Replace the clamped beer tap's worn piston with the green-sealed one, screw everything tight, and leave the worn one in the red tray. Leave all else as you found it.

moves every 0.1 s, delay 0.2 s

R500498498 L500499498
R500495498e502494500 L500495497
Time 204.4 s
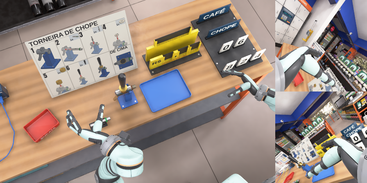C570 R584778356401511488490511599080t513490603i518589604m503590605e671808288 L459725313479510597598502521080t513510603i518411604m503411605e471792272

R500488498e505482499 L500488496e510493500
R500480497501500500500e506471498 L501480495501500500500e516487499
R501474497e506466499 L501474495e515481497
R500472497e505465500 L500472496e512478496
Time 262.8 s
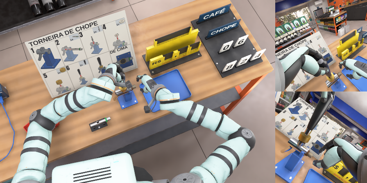C570 R501806366465591522464466587017t512518604i513561605m506536563e589772300 L483773362540591511527500404023t513478604i518444605m503442605e412775318

hold
Rt500502500i499498500 Lt501489497i499507498m500504499
R497500499500499500500t500503500i500498500
R495502499t501507499i501494499m500500498
R492504498t500501500i500500501m499500500
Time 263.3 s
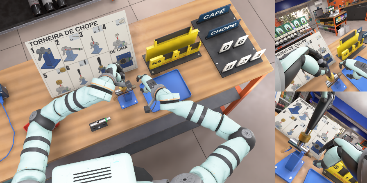C570 R501806366465591521464466587016t513519604i513560605m506536563e589772300 L483773362540591511527500404022t513478604i518444605m503442605e412775318

R491506498t500504499i500496499m500500499
R490507499t499498501i499501501m500500501
R490507499t500501501i500498500
R492505499t500503501i500497501
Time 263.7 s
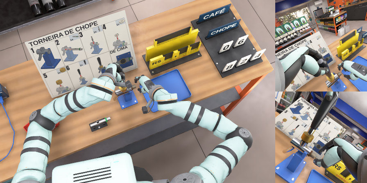C570 R498809366465591521463466587011t513523604i513557605m505536562e586776301 L483773362540591511527500404022t513478604i518444605m503442605e412775318

R494502498t500505500i500495500
R497500498t500506500i500494500
Rt500506500i500493500
Rt500505500i500499500
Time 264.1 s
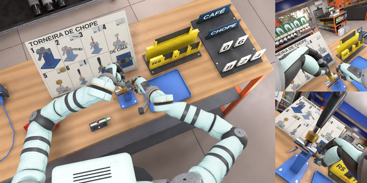C570 R495812366465591521463466587007t513525605i513554606m505536562e584778301 L483773362540591511527500404022t513478604i518444605m503442605e412775318

Rt500504498i501494498
Rt501508497i502490496m500500498
Rt501512496i502486495m500500497
R500499499t501512496
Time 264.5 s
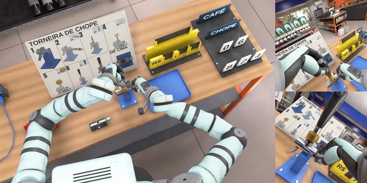C570 R495812366465591521463466587004t513528605i513552606m505536562e584778301 L483773362540591511527500404022t513478604i518444605m503442605e412775318

R501498500t501513496m500500497
R504498501m500500497
R506498501t501512496
R509498502
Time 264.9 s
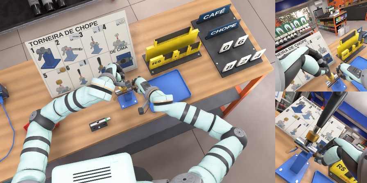C570 R495812367465591521463466587003t513528605i513551605m506536559e585778301 L483773362540591511527500404022t513478604i518444605m503442605e412775318

R511498504m500500497
R512499505
R512499504t501509497i502491497m500500498
R510498503t500503499i500497499m500500501
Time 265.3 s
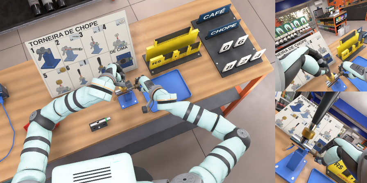C570 R501812369465591521463466587003t513528604i513551605m506537556e587775300 L483773362540591511527500404022t513478604i518444605m503442605e412775318

R506498502t500499500i500501500 L499498498
R503498500t500499500i500501500m500500502
R500498499t500498500i500502500 Lt500490498m500505499
Rt500498500i500502500
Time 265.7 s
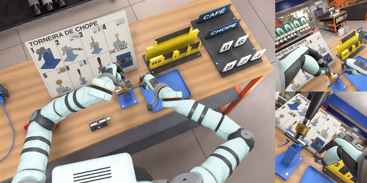C570 R504812370465591521463466587005t513527605i513553605m506537556e589773299 L483773362540591511527500404022t513478604i518444605m503442605e412775318

Rt500494500i500506500m500500501
Rt500493500m500500502
R498498498t500495500m500500504
R495498497
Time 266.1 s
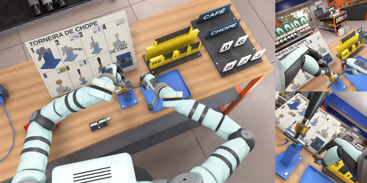C570 R504812370465591521463466587011t513523605i513556605m506536557e589773299 L483773362540591511527500404022t512478604i518444605m503443605e412775318

R491499495m500500503
R486499493
R482499492
R484499492
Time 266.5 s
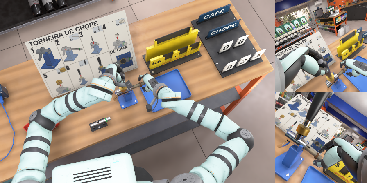C570 R501812369465591521463466587015t513519605i513559606m506536561e587776300 L483773362540591511527500404022t512478604i518444605m503443605e412775318

R488499494
hold
R498498498
hold
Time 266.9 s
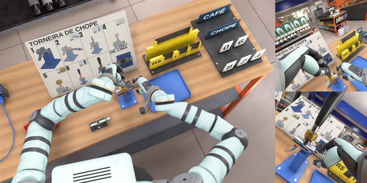C570 R496812367465591521463466587016t513519605i513559606m506536562e584779301 L483773362540591511527500404022t512478604i518444605m503443605e412775318

hold
R498499499500499501500t500504500i500497500
Rt500506500i500495500
R498499498i500495500
Rt500505500i500494500
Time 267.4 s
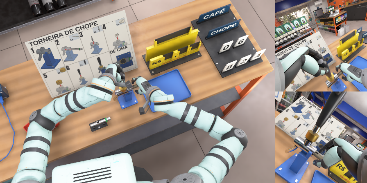C570 R495812367464591521463465586014t513521605i513558606m506536562e584779301 L483773362540591511527500404022t512478604i518444605m503443605e412775318

Rt500505500i500494500
Rt500505500i500494500
Rt500505500i500499500
Rt500502499i501495498
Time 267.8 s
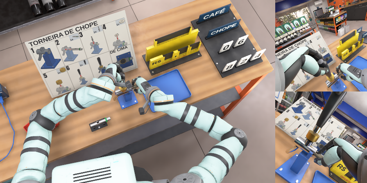C570 R495812366464591521463465586004t513527605i513552606m506536562e584779301 L483773362540591511527500404022t512478604i518444605m503443605e412775318

Rt501506498i502491497m500500499
Rt501509496i502487495m500500497
R500498499500500499500t501510496i502488496
R502498500500500498500m500500497
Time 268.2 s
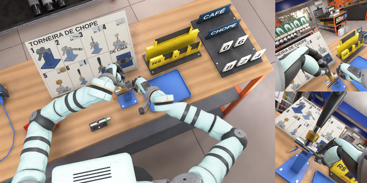C570 R495812366464591521463465586002t513528604i513551605m506536561e584779301 L483773362540591511527500404022t512478604i518444605m503443605e412775318

R504497501501500497500t501510497m500500497
R507497501502500496500
R510497503502501497500m500500497
R513497505501501498500
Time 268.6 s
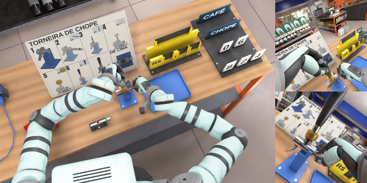C570 R497812367467592521462466586002t513528604i514550605m506537558e585777301 L483773362540591511527500404022t512478604i518444605m503443605e412775318

R515497505
R515498505t500511497i501490497m500500498
R512498504
R508498502
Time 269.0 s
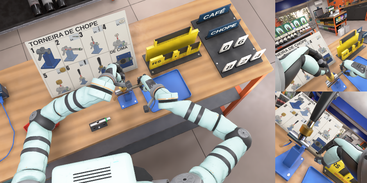C570 R503812370469592523462466586002t513528604i514550605m506537555e588774299 L483773362540591511527500404022t512478604i518444605m503443605e412775318

R503498501m500501499
Lt502489497i500505499m501505498
hold
hold
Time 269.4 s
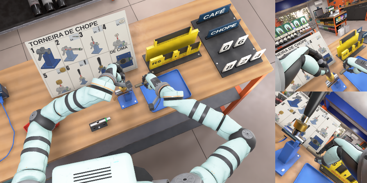C570 R506812371469592523462466586002t513528604i513550605m506537554e589773299 L483773362540591511527500404022t512478604i518444605m503443605e412775318

Le492490503
Le479471509
L499497498e473457511
Le476452509
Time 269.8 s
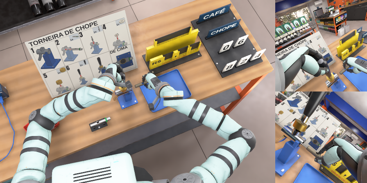C570 R506812371469592523462466586002t513528604i513550605m506538553e589773299 L483773362540591511527500404022t513478604i518444605m503443605e408769320

Le480449506
R500498498 Le484449503
Le490459501
L498497499
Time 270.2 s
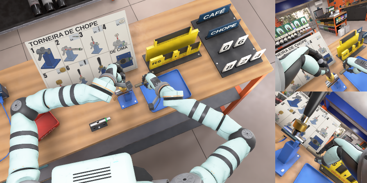C570 R506812371469592523462466586002t513528604i513550605m506538553e589773299 L483773362540591512527501404022t513478604i518444605m503443605e399748322

hold
Le500498500
hold
hold
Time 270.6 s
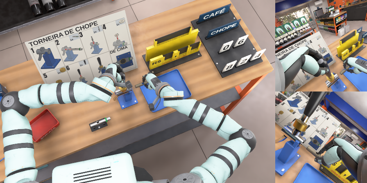C570 R506812371469592523462466586002t513528604i513550605m506538553e590773299 L483773362540591511527500404022t513478604i518444605m503443605e398742322

R501498495500499500500
R503498490500498500500
R504498482501497500500e509494491
R503498473501496499500
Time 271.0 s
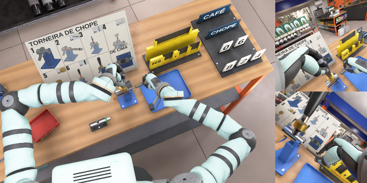C570 R507812370469592522461466586002t513528604i513550605m506538553e591772298 L483773362540591511527500404022t513478604i518444605m503443605e398742322

R498497466500495499500
R490497463500494500500
R478498464501493500500t502511496m500500499
R467498467501492500500
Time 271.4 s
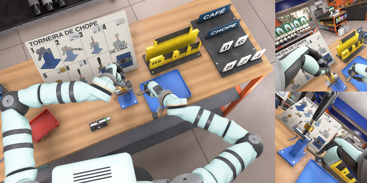C570 R507811358468592522455465583002t513528604i513550605m506538553e595771292 L483773362540591511527500404022t513478604i518444605m503443605e398742322

R458498471501492499500
R452498476501493499500
R451498481500493500500e468521522
R452499485500493500500e465517523
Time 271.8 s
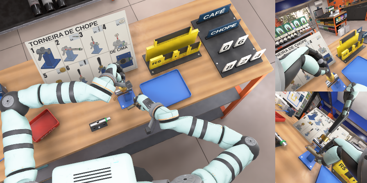C570 R492811345467592520446464576002t513529604i513550605m506538552e588780296 L483773362540591511527500404022t513478604i518444605m503443605e398742322

R453500488501494500500e463516521
R454500490501494500500
R456500492501495500500
R456500494501495500500
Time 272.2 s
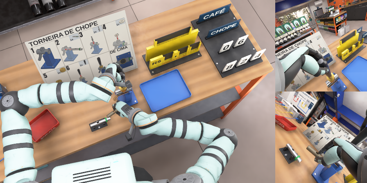C570 R471812339465592517439464571002t513529604i513550605m506538552e572788305 L483773362540591511527500404022t513478604i518444605m503443605e398742322

R456500494500495500500
R456500494500495500500
R457501494501495500500e461501512
R457501495501495500500
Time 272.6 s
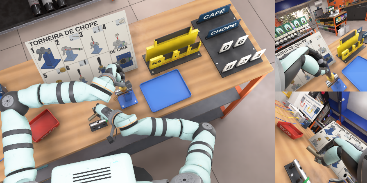C570 R451813336464592515434464566002t513529604i513550605m506538552e554792311 L483773362540591511527500404022t513478604i518444605m503443605e398742322

R457500495501495500500
R457500495501495500500
R457500495501495500500
R457500495501495501500 Lt500490498i500506499m500505498
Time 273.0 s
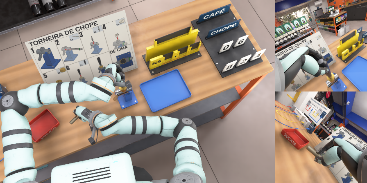C570 R432814334464592513428464560002t513529604i513550605m506538552e536791314 L483773362540591511527500404022t513478604i518444605m503443605e398742322

R458500495501495501500e462490502
R458500495501495500500
R459501495501495500500e461485499
R460500495501495501500e462478502
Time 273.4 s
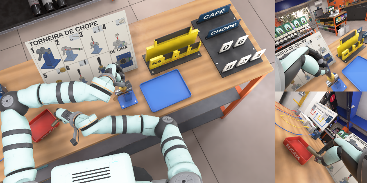C570 R413815332463592511424463553002t513529604i513550605m506538552e518787315 L483773362540591511527500404022t512478604i518444605m503443605e398742322

R465499496501496501500e466474503
R473499497500497500500e471476501
R481499498500498500500e479481500
R489498499e486487500
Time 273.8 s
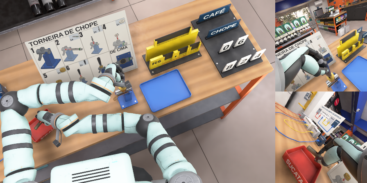C570 R396816330463592509420463548002t513529604i513550605m506538552e503778315 L482773362540591511527500404022t512478604i519444605m503443605e398742322

R495497500e493493500
hold
hold
hold
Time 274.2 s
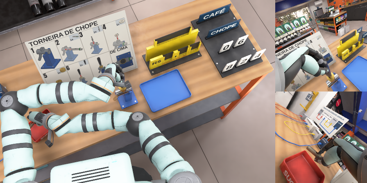C570 R391816330463592509420463547002t513529604i513550605m506538552e499774315 L482773362540591511527500404022t512478604i519444605m503443605e398742322

hold
R502498499
R503499499
hold
R502498499
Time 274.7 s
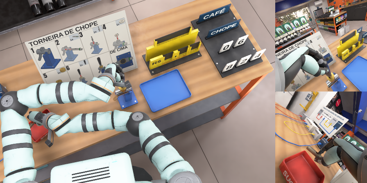C570 R391816330463592509420463547002t513529604i513550605m506538552e500774315 L482773362540591511527500404022t512478604i519444605m503443605e398742322

hold
hold
R501502499500498500500
R502507500500497501500e500495502
R503513500500496501500e500494503
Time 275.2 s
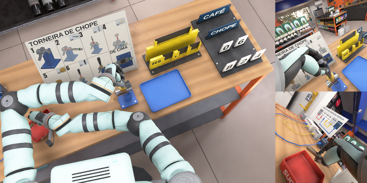C570 R391816330463592509419463547002t513529604i513550605m506538552e500774315 L482773362540591511527500404022t512478604i519444605m503443605e398742322

R504519500499495500500e499499500
R503522499e498506496 Lt502489497
R502522499499498500500
R502518499500499500500
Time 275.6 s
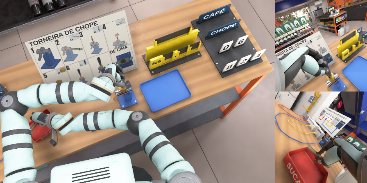C570 R392824331462592506417463542002t513529604i513550605m506538552e500774315 L482773362540591511527500404022t512478604i519444605m503443605e398742322

R502512499t500508498i501492498
R501507498t500503499i500497499
R501503498t500499500i500501500
Rt500499500
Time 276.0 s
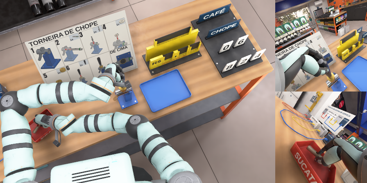C570 R392832330462592505416463541003t513528604i513550606m506538552e498778312 L482773362540591511527500404022t513478604i519444605m503443605e398742322

R501499499t500498500i500502500
Rt500498500i500502500
Rt500495500i500505500m500500501
Rt500493500m500500502
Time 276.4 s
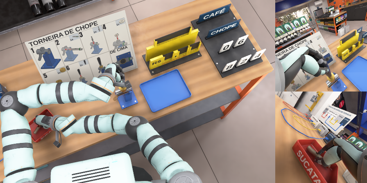C570 R392833330462592505416463541005t513527604i513552606m506538552e498778312 L482773362540591511527500404022t513478604i519444605m503443605e398742322

Rt500492500m499500506
Rm499500506
Rt500493501
Rt499493501m500500502
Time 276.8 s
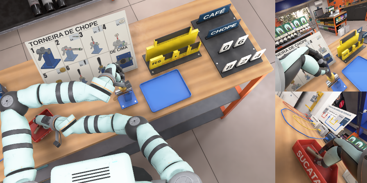C570 R392832330462592505416463541011t513524603i513557606m505537556e498778312 L482773362540591511527500404022t513478604i519444605m503443605e398742322

R501498499m500500502
R501496499t499494502
R502491499m500500502
R502483499
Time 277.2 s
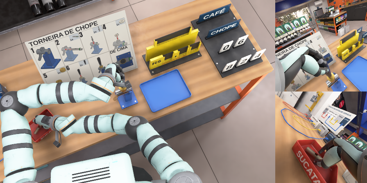C570 R392832330462592505416463541014t513521604i513557606m505537560e498778312 L482773362540591511527500404022t513478604i519444605m503443605e398742322

R502475499t500499500i500503500 Lt500489497
R508471498500502501500t501501499m500500501e511486513
R517472497501505501500e518487515
R529479496501510500500t500501499e528501512
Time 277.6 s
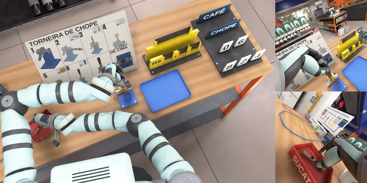C570 R393824331462592505417463541018t512516605i513558606m505537561e502773316 L482773362540591511527500404022t513478604i519444605m503443605e398742322

R541487496501514500500m500499501e537517507
R551495495502517501500e543528501
R557500494503519501500e545533494
R559503494503520500500e543534488
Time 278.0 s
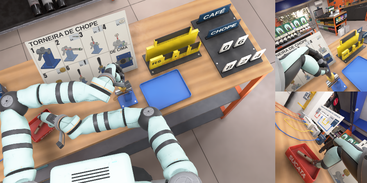C570 R407817330462592513425462554018t513518604i513560606m505537562e517779320 L482773362540591511527500404022t512478604i519444605m503443605e398742322

R559504494502520500500e541538479
R558504494502520500500e540537473
R557505496503520500500e537531472
R555507499503518500500e536523474
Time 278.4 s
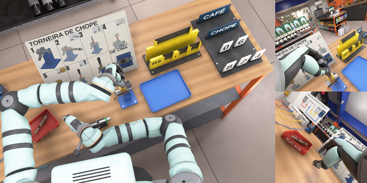C570 R433818328467591527444458572018t512518604i513560606m505536562e536795311 L483773362540591511527500404022t512478604i519444605m503443605e398742322

R551509502502516500500e535516477
R543509505502512499500e530509483
R534509507501509499500e525503489
R523508506501506500500
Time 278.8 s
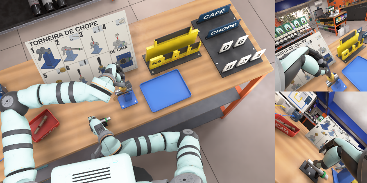C570 R458822329475589538465455582018t512518604i513560606m505536562e551802302 L483773362540591511527500404022t512478604i519444605m503443605e398742322

R513504504501503500500
hold
R501500499
hold
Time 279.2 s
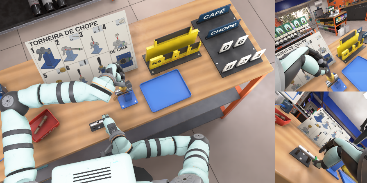C570 R465824331477589540470455584018t512518604i513560606m505536562e557802300 L483773362540591511527500404022t512478604i519444605m503443605e398742322

R500499499
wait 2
R499498499
hold
R499499499
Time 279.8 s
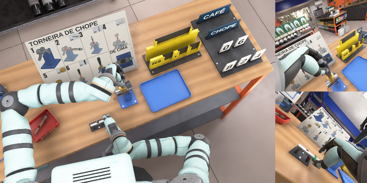C570 R465824331477589540470455584018t512518604i513560606m505536562e557802300 L483773362540591511527500404022t512478604i519444605m503443605e398742322

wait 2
R500499499499500500500
R497500500497500499500
R494502500494499499500
R489505501489497499500
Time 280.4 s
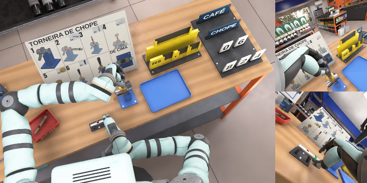C570 R465825331477589539470456584018t512518604i513560606m505536562e556802300 L483773362540591511527500404022t512478604i519444605m503443605e398742322

R486506502486496498500t500502500i499499499e489492513
R488507501487496498500e490491513 Lt502490498i499506498
R491507501491497499500i500496500
R495505500495499500500t500504500i500496500
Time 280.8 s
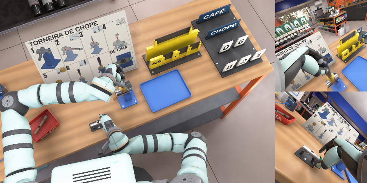C570 R460828332478595522465471589017t513518604i513559605m505536562e552800304 L483773362540591511527500404022t512478604i519444605m503443605e398742322

R498503499i500496500
R499500499500500500500t500504500i500495500
R500499499t500503500i500495500
Rt500503500i500495500
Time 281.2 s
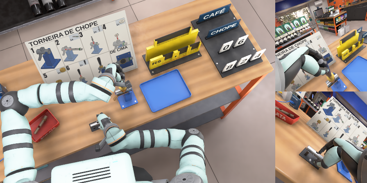C570 R458830332478596515464477590011t513522604i513556605m505536562e551800305 L483773362540591511527500404022t513478605i518444605m503443605e398742322

Rt500503500i501494500
Rt500503500
Rt500504501i500499500
Rt500504500 Lt500489497
